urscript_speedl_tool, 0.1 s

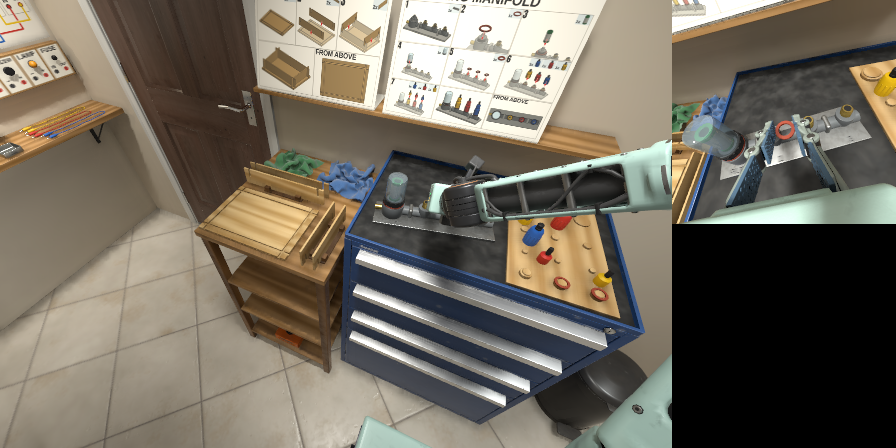R 274 500 565, 21 63 75, 96 0 -27, 31. Base. Camera 606, 0 72 69, 100 0 0

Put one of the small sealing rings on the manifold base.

speedl(in_tool([0.012, -0.078, 0.051, 0.08, 0.01, -0.06]), a=5)
rq_move(215)
set_base([0.000, 0.000, 0.00])
